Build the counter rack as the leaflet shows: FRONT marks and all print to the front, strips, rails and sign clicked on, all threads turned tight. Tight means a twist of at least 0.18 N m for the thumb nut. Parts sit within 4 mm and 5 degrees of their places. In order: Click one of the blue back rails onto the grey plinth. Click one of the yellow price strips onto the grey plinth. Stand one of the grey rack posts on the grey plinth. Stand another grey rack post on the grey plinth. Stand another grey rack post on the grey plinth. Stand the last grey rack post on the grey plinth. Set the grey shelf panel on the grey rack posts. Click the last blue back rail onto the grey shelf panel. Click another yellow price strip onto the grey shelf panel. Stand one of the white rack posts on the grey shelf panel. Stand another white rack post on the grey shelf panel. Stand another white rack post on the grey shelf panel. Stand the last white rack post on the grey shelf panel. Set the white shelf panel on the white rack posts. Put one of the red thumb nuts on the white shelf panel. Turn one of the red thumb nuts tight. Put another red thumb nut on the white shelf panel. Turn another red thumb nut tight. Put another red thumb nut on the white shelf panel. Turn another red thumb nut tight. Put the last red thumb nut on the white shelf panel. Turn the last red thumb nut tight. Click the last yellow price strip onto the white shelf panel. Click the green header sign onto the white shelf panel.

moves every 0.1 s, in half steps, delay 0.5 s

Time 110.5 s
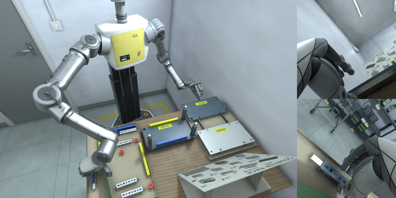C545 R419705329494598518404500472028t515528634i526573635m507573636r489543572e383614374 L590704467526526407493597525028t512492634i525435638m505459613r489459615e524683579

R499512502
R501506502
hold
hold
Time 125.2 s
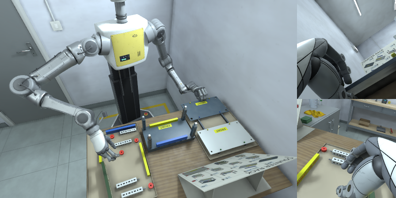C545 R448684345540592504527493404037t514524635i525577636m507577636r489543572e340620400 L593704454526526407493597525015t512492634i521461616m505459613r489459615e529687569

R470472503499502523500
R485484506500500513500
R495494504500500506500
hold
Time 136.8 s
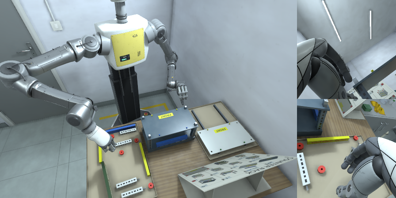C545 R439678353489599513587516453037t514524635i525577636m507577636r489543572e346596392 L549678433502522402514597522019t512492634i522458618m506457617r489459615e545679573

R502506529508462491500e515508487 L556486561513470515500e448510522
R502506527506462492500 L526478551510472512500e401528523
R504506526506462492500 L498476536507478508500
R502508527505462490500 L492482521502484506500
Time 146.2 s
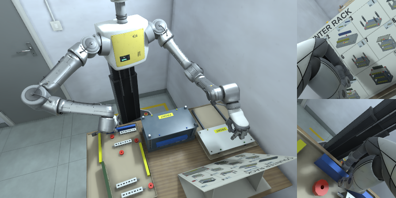C545 R438707396520598506473499596008t517539635i526563637m507563637r489543571e361623385 L598669356506598480473521594000t522452587i519448635m507453581r489457572e568653471

R504434499512494484500 L542568517491492492500
R514416498518490478500 L552582520
R527404492520490475500 L556586521500500500500
R545402489520490475500 L553578518504504505500
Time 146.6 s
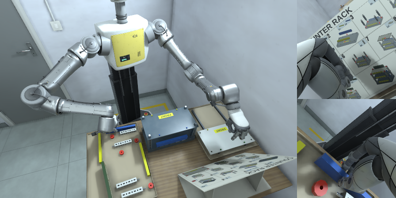C545 R438706396520598506473499596008t517539635i526564637m507563637r489543571e361622385 L599672356507598479471522593000t522452587i519448635m507453581r489457572e568653472

R561410486518490478500e539486476 L546566515506508507500
R576422484514492483500 L531550512506508505500
R590434480509494489500 L519536509505506503500
R598446477503498495500 L507518504
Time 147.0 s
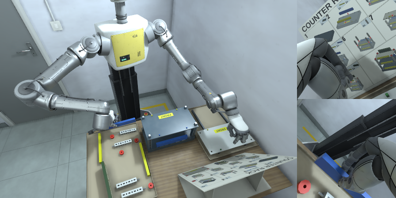C545 R440691396531594516468494595008t517539635i526564637m507563637r489543571e358616385 L608687359511596476468527591000t522452587i519448635m507453581r489457572e567659476

R601456476496500501500
R605466475490502509500e611496465
R608474472486504515500e618486469
R610482469480508518500e631484476
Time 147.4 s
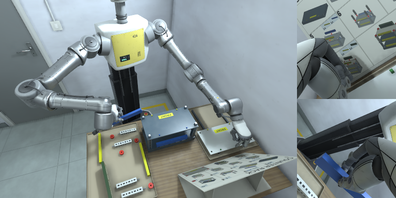C545 R454673392542587528462489592008t517539635i526564637m507563637r489543571e364612381 L616700362506598479472522594000t522452587i519448635m507453581r489457572e569656475

R610488469478508523500e637482484
R607494468476510526500e642478493
R605498467476510524500e641478504
R599504467484506515500e634490514
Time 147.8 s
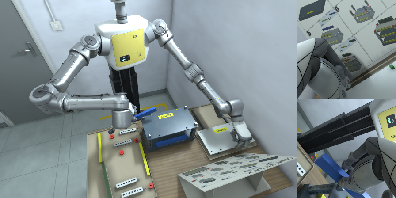C545 R476665386539589525462490592008t517539635i526564637m507563637r489543571e383613374 L617702362506598480473521594000t522452587i519448635m507453581r489457572e569655474

R590510467e621500522
R569516473
R550518479
R528520488
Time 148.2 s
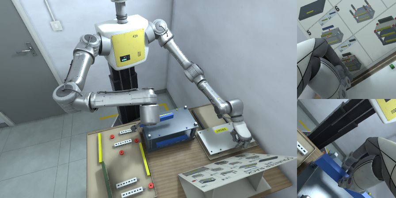C545 R498663378523597510468498595008t517539635i526564637m507563637r489543571e411609370 L617702362506598480473521594000t522452587i519448635m507453581r489457572e569655474

R510520493
R501512498
hold
hold
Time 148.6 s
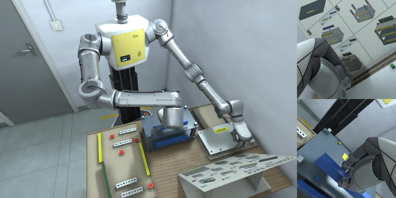C545 R514665372518598506469500595008t517539635i526564637m507563637r489543571e435607374 L617702362506598480473521594000t522452587i519448635m507453581r489457572e569655475

hold
hold
R496500501
R494500502 L494496502
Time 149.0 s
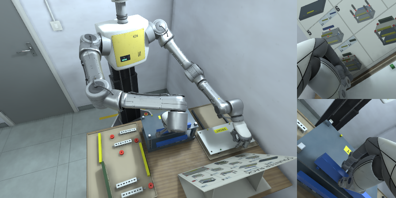C545 R519669370519598505470501595008t517539635i526564637m507563637r489543571e441609376 L617702362506598480473521594000t522452587i519448635m507453581r489457572e569655475

R494498502
L494496502
hold
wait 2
R498498499502500499500
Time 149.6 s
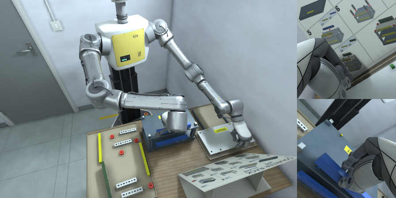C545 R519669370519598505470501595008t517539635i526564637m507563637r489543571e440610376 L617702362506598480473521594000t522452587i519448635m507453581r489457572e569655475

R497498497506498500500
R497500497510496499500
R499500498510496499500
R498500499
R496500501
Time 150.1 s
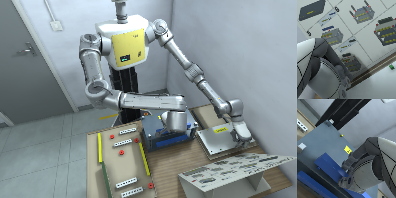C545 R519669370519598505470501595008t517539635i526564637m507563637r489543571e440609376 L617702362506598480473521594000t522452587i519448635m507453581r489457572e569655475

R497504503
R497506503
R497510503
R496510501
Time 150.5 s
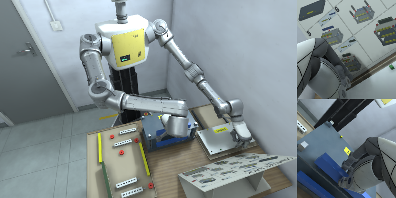C545 R519670369519597512468495594008t517539635i526564637m507563637r489543571e443610377 L617702362506598480473521594000t522452587i519448635m507453581r489457572e569655475

R496508501
hold
hold
hold
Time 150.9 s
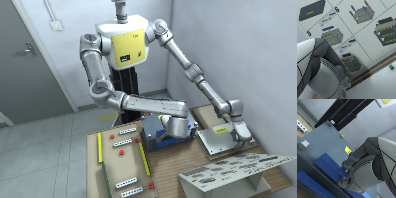C545 R519671369519597512467495594008t517539635i526564637m507563637r489543571e444611377 L617702362506598480473521594000t522452587i519448635m507453581r489457572e569655475

R497506503t502513496i499491497m499491496
R497512503t504533485i497480492m499482490r500500497
R496518501t508551469i494471486m498473483
R496524501t509556462i493469484m497471482r500500497
R496528501t509556463r500500497
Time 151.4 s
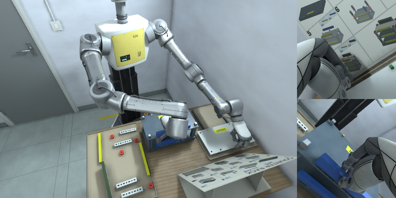C545 R519672369519597512467495594008t517540635i526564637m507563637r489543571e444612378 L617702362506598480473521594000t522452587i519448635m507453581r489457572e569655475

R498530501t509555463r500500497
R498530501t509555463r500500497
Rt509555463i494469484r500501497
R496522501t509555463r500501497
R496514501t509555463r500501497
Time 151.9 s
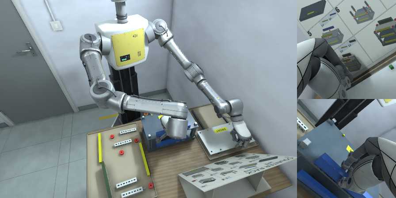C545 R519673369520597511468495594007t517539635i526563636m507562636r489543568e444613378 L617701362506598480473521594000t522452587i519448635m507453581r489457572e569655474

R498508501t509555463e507500504
R496502501t509555463r500501498e507496502
R496502501t509555463e505496503
Rt509555463r500501499e507502504
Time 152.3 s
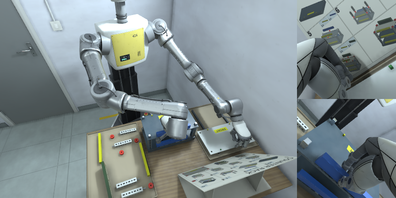C545 R519673369520597511467496594007t517540635i526563636m507562636r489544565e445613378 L617701362506598480473521594000t522452587i519448635m507453581r489457572e569655474

Rt509555463r500501499
R497502503t509555463
Rt505537481i498488495m499489494
Rt499498497i500511500m500513500
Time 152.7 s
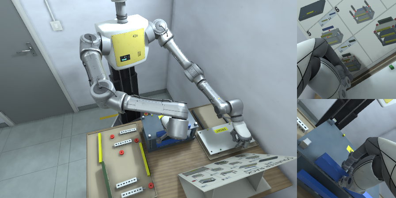C545 R519672369519597512467495594007t517540635i526563636m507562636r489545561e444612378 L617702362506598480473521594000t522452587i519448635m507453581r489457572e569655474

Rt497481498m500511499
Rt497480497i498511499m500512498
Rt497479499i499504500m500503500
Rt500498501i500498500m500498501
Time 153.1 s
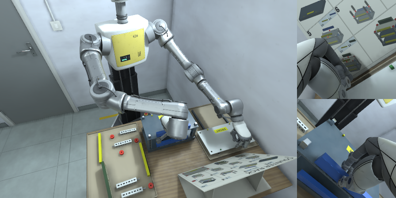C545 R519672369519597512467495594007t517540635i526563636m507562636r489546560e444612378 L617702362506598480473521594000t522452587i519448635m507453581r489457572e569655475

Rt501507503i500495500m500495501
Rt501510502
Rt501507501
hold
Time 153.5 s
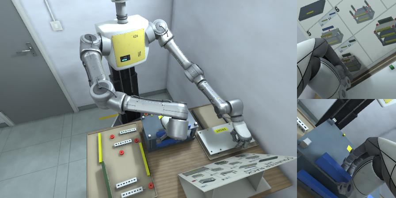C545 R519673369519597512467495594031t515527633i526574636m507574635r489546560e444612378 L617702362506598480473521594000t522452587i519448635m507453581r489457572e569655475

hold
hold
hold
R496480501t500501500i501499500m500499500r500497511 L496508501
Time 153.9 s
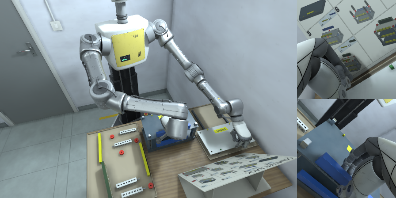C545 R519673369519597512467495594028t515527634i525571636m507571636r489546560e444612378 L617702362506598480473521594000t522452587i519448635m507453581r489457572e569655475

R496460501502502499500 L498518499
R496454501502512501500 L498520499
R494458500505522503500r500500503 L496516501
R488462495506530507500 L495514504
R485466492508534506500 L495510504
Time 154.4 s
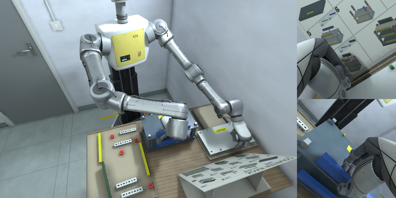C545 R519673369519597512467495594025t515530635i525571636m507571636r489546560e444612378 L617702362506598480473521594000t522452587i519448635m507453581r489457572e569655475

R479472485508536506500e467486489 L495504512
R473480481508538506500 L492500521
R471488479506538507500 L487498535i500501500
R471496479506536507500 L485496548i500502499
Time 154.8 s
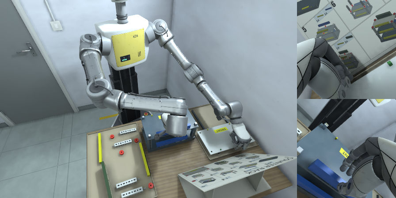C545 R518665369519598512475493597023t515531635i526570636m507570636r489543571e441609376 L617706361506598480473521594000t522452587i519448635m507453581r489457572e568655473

R471502479507536508500 L480496566i500503499
R470506478507536508500 L475498585
R470508478506536507500 L469500599i499499500
R468512478506536507500e461500495 L469498605
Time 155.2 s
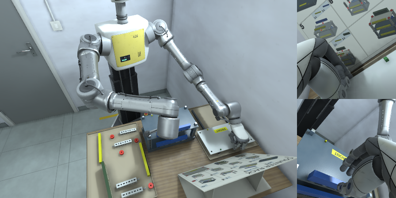C545 R515659365517598512502487599023t515531635i526570636m507570636r489543571e432606373 L616708363506598480473521594000t522452587i519446635m507453581r489457572e568658475

R468516478505536509500e463500496 L467498608
R468516478505536509500 L469498605
R468518478505536509500 L471500598i499498501
R468520476504536507500 L474500587
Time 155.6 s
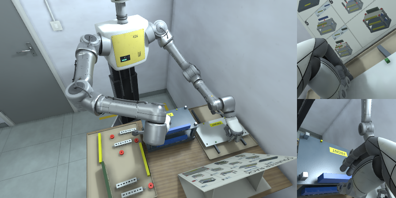C545 R509660360514598513529484594023t515531635i526570636m507570636r489543571e422606371 L613708376507598480473521594000t522453587i519449634m507453581r489457572e569667491

R468526476503536510500 L479498569i499497501
R466530477503536510500 L484498551
R463534475501536510500 L488500537
R464540477499536511500e462500505 L491500526i500502499
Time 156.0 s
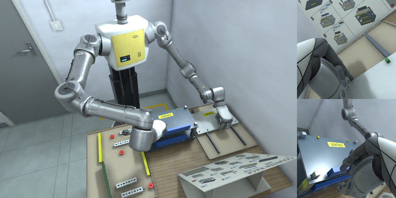C545 R503663355511598513553483583023t515531635i526570636m507570636r489543571e412607370 L606707398507598480473522594000t522453587i519450634m507453581r489457572e568677514

R462550478497536511500e468500503
R461562482497536509500 L497498505i500502499
R465580494492534509500 L499500502i500504499
R470590505490528507500 Li500503499
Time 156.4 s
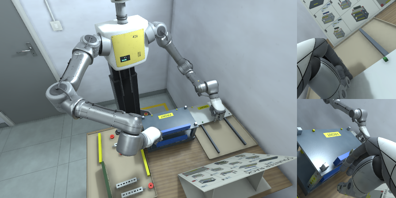C545 R496668350508599513574485565023t515531635i526570636m507570636r489543571e403608370 L602707413507598480473521594000t522453587i518446635m507453581r489457572e566679529

R483586520489520505500e487518504
R495574526488512503500e497516503
R503552524490506501500
R504538520492502500500
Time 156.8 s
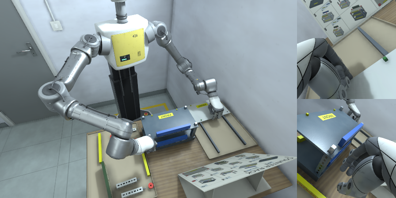C545 R488679345503599511590492543023t515531635i526570636m507570636r489543571e395608371 L601707416506598480473521594000t522453587i518447635m507453581r489457572e565679532

R501520510
hold
hold
hold
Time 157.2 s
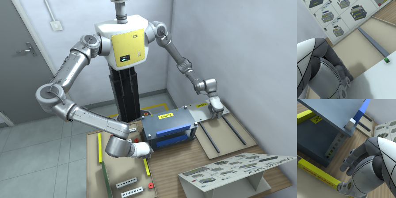C545 R484697347500600504596499529023t515531635i526570636m507570636r489543571e390612372 L601707416506598480473521594000t522453587i519451634m507453581r489457572e566679532

hold
R501498502
L501500502
R501498504
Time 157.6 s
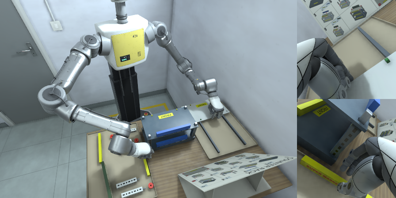C545 R485703349500600501596500528023t515531635i526570636m507570636r489543571e390614372 L601707416506598480473521594000t522453587i519451633m507453581r489457572e566679532

L501498502
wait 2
R498508501
R500520500
R500524500
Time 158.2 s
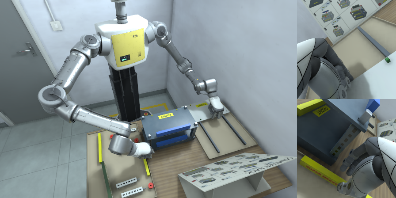C545 R485703349500600501596500528023t515531635i526570636m507570636r489543571e390614372 L601708416506598480473521594000t522453587i519452633m507453581r489457572e566679532

R501518502
R499510502
hold
hold
hold
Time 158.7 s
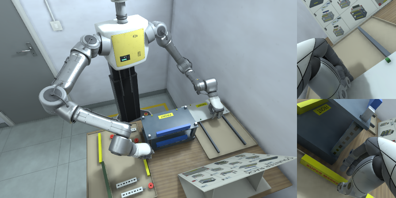C545 R485705349500600501596500528023t515531635i526570636m507570636r489543571e391616373 L601707416506598480473521594000t522453587i519452633m507453581r489457572e566679532

Rt502514499i499490499m499487498
hold
Ri499489498m500489498
Rt502513497i498488497m500488496
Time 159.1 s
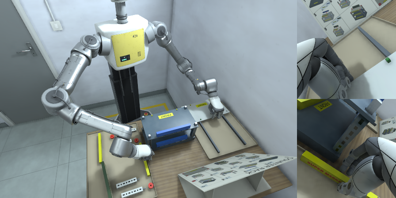C545 R485708349500600501596500528023t515531635i526570636m507570636r489543571e391618373 L601707416506598480473521594000t522453587i519452633m507453581r489457572e566679532

Rt504520495i498488497m499486495
Rt505528492i498488497
Rt507535487i497485495
Rt507537485i496482492m500488494
